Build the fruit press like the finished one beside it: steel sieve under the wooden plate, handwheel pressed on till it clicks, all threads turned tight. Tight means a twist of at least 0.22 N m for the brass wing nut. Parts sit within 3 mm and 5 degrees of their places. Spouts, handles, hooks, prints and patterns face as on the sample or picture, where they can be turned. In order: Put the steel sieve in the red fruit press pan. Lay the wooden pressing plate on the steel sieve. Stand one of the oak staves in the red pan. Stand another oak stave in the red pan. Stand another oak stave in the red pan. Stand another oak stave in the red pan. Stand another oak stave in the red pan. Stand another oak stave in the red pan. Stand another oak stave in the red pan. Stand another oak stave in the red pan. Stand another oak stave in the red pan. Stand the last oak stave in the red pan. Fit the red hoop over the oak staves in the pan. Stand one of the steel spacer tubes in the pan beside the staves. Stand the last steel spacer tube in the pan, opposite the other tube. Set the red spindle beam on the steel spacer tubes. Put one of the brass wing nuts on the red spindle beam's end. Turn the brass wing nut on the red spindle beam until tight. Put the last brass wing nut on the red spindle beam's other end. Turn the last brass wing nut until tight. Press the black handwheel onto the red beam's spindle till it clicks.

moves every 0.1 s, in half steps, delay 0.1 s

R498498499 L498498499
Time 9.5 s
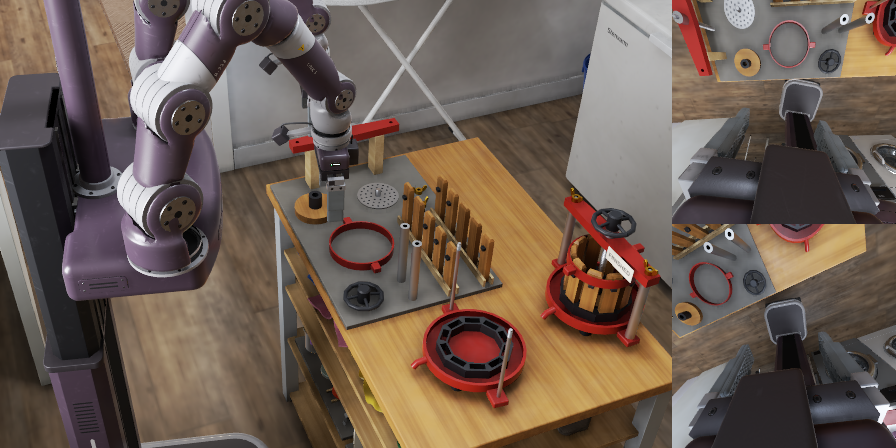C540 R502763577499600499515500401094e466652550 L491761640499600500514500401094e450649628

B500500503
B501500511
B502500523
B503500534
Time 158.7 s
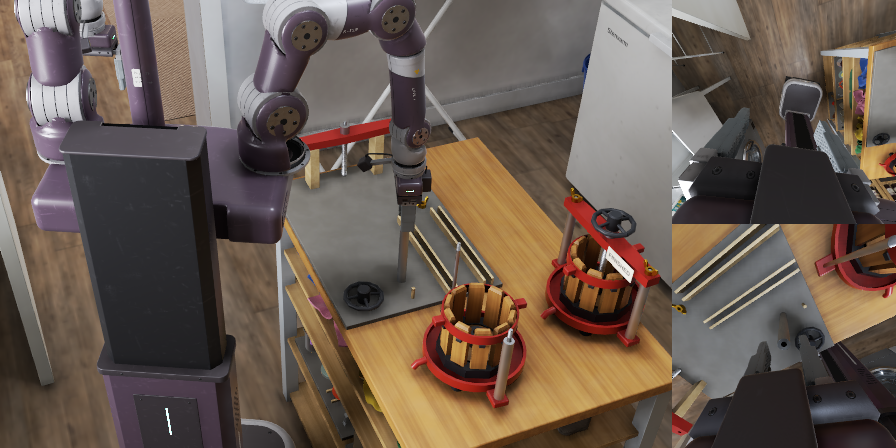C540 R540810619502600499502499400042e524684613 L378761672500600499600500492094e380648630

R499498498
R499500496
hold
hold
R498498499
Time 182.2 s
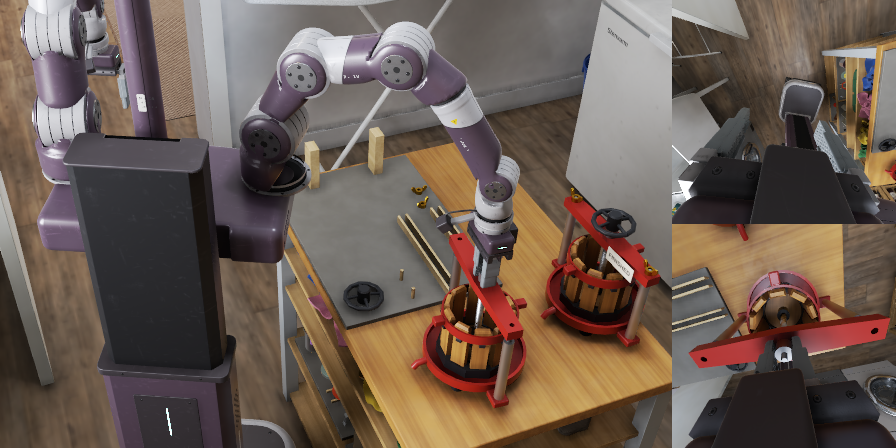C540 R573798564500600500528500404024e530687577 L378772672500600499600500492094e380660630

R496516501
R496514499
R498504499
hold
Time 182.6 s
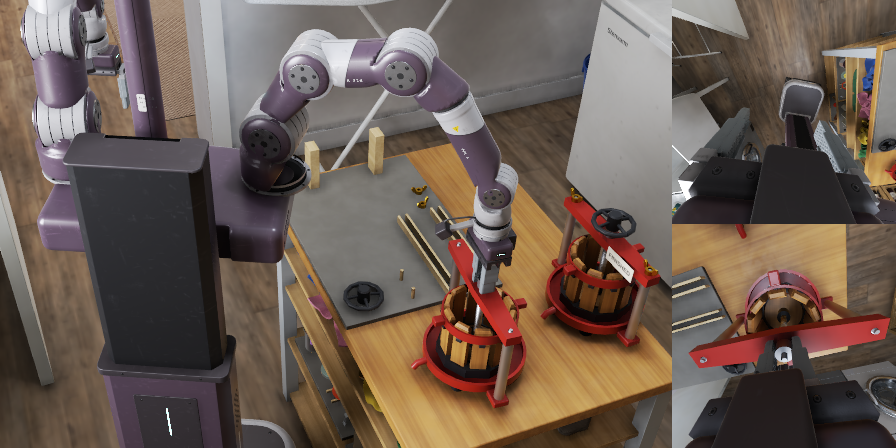C540 R573802564500600500528500404024e532690576 L379772672500600499600500492094e380660630

hold
hold
R496498501500500500522
hold
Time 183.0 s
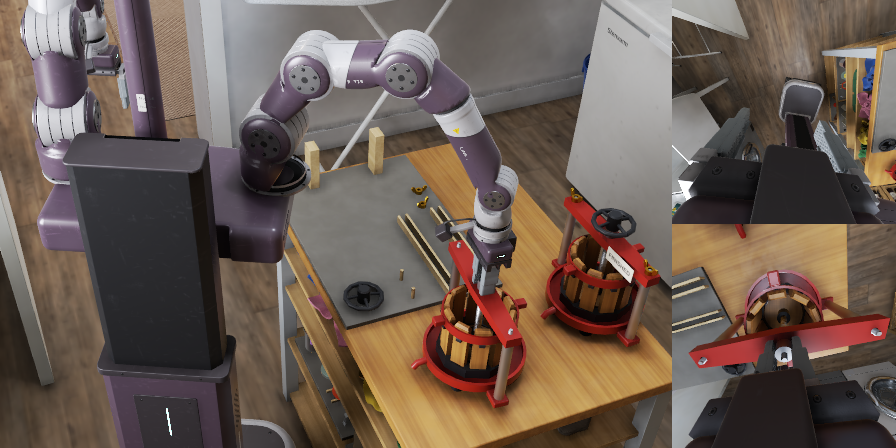C540 R573803564500600500528500404026e532690576 L378772672500600499600500492094e380660630

hold
hold
R498496499
R498482499
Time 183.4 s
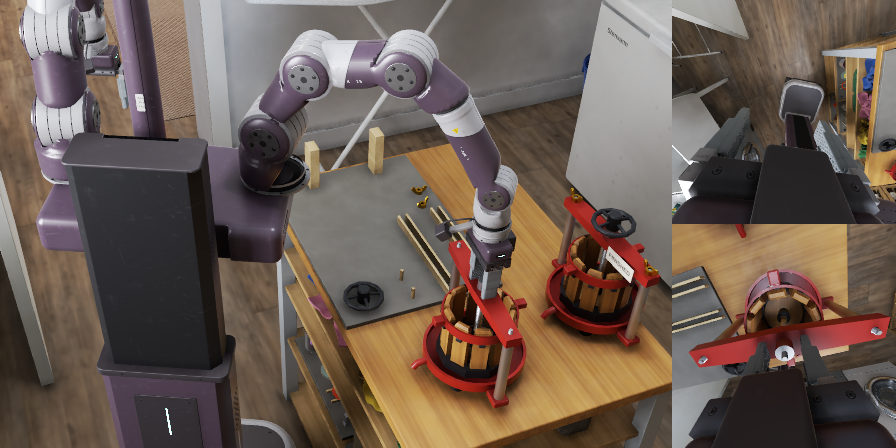C540 R573803564500600500528500404046e532690576 L378773672500600499600500492094e380660630

R498464501
R496442507
R498430516
R496444544
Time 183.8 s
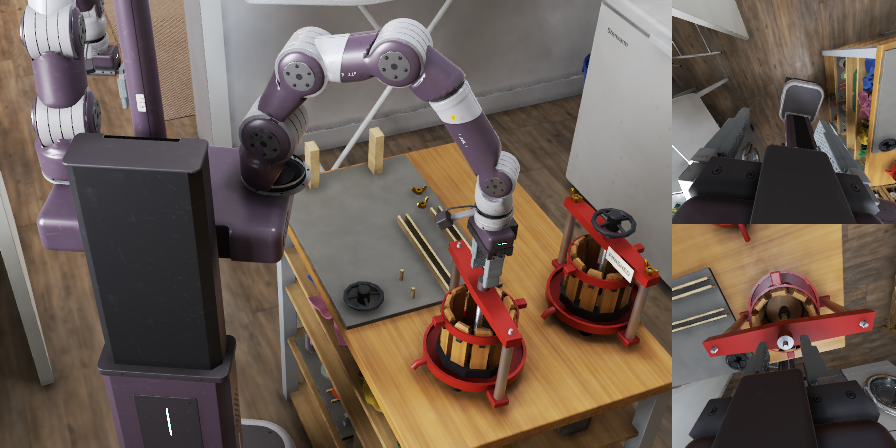C540 R573794565500600500528500404046e529685577 L378772672500600499600500492094e380660630

R493472575
R493500598
R492520608
R492532608
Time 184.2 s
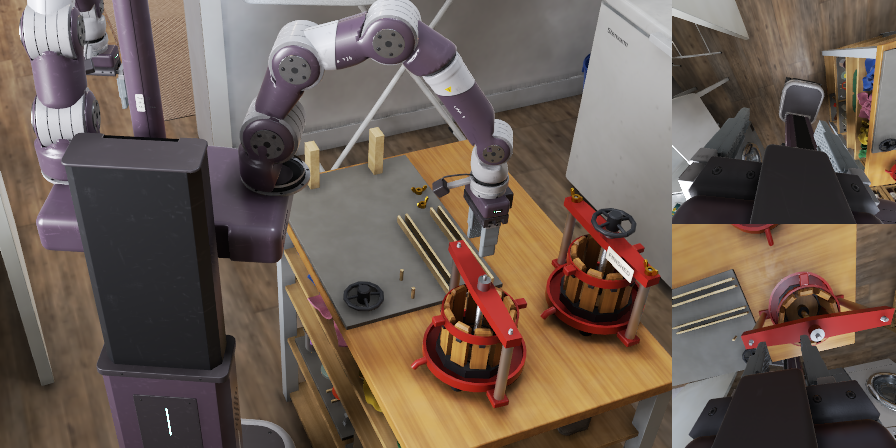C540 R572790581500600499528499404046e526680586 L378772672500600499600500492094e380659630

R490538605
R489542605
R487542604502500499481
R487544604
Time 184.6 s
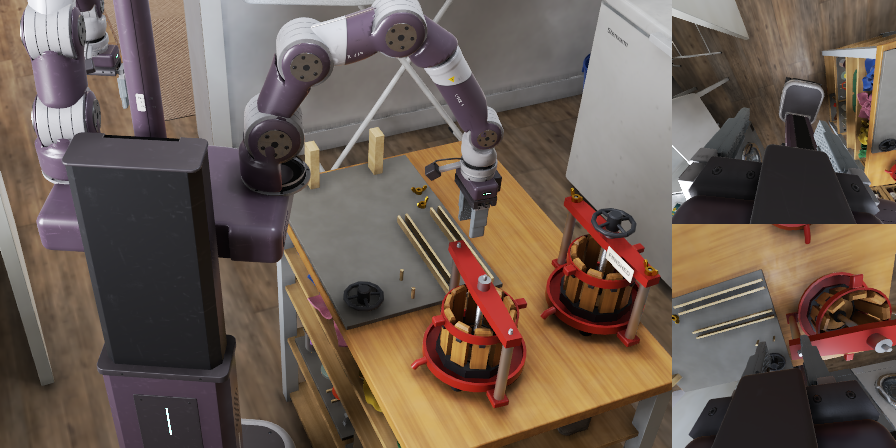C540 R570798603500600499528499404046e529684598 L378772672500600499600500492094e380659630

R487544604
R487544604
R487542604502498499500
R485542604
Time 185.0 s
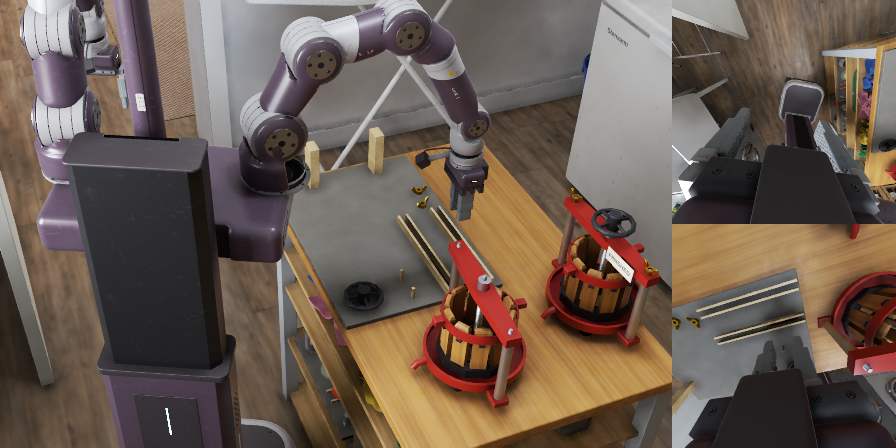C540 R568807625500600499528499404027e531691611 L378773672500600499600500492094e380659630

R485544604
R485544604
R483544603
R483542603504498501500
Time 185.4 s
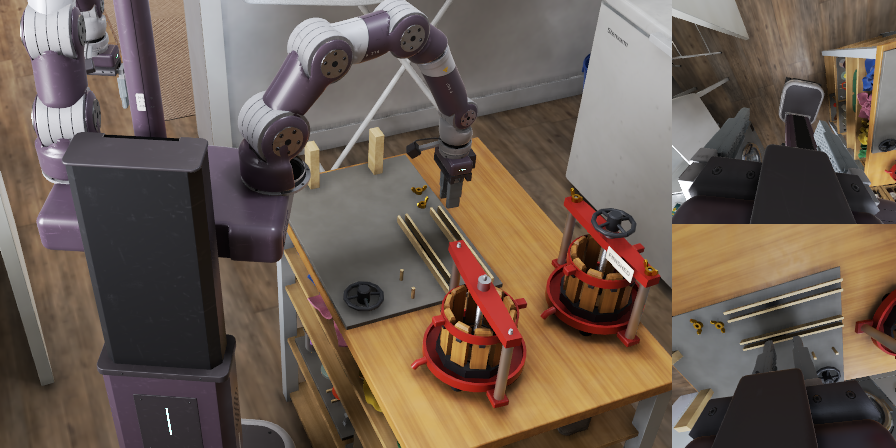C540 R565817647500600499529499404027e532700626 L378773672500600499600500492094e380659630

R481542603
R481542603
R481544603
R481544603
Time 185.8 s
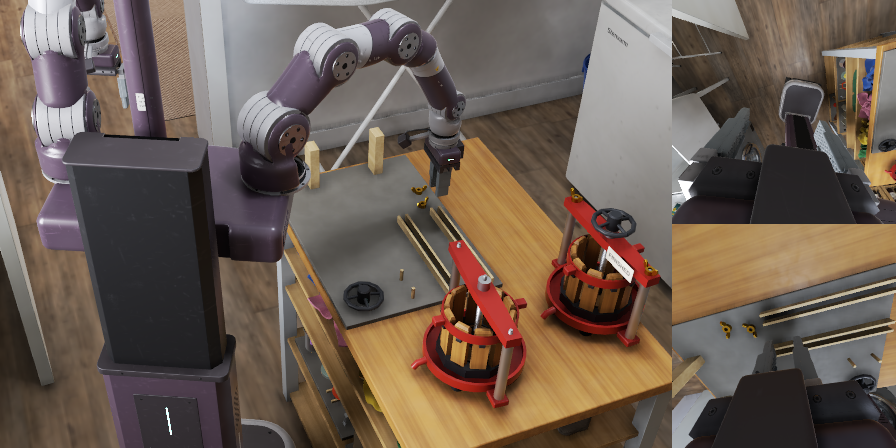C540 R562826669500600499529499404027e530712639 L378773672500600499600500492094e380659630

R479544602
R480542598
R480540592
R483530572
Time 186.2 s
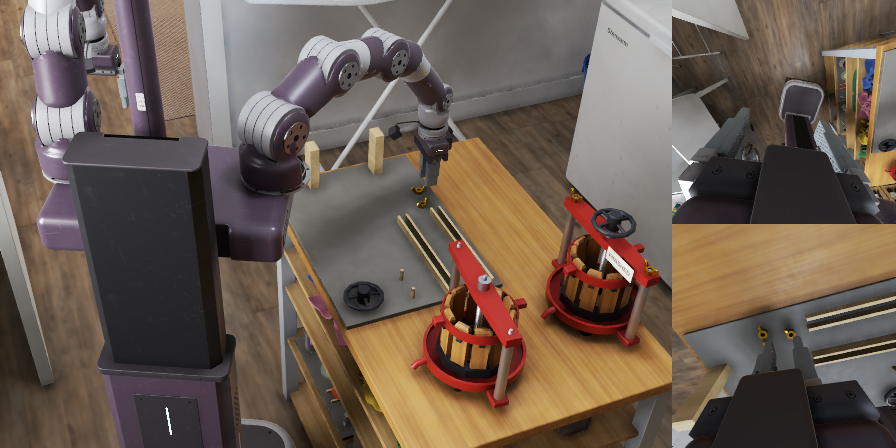C540 R558835690500600499529499404027e526728650 L378773672500600499600500492094e380659630

R489520547
R493510523
hold
hold
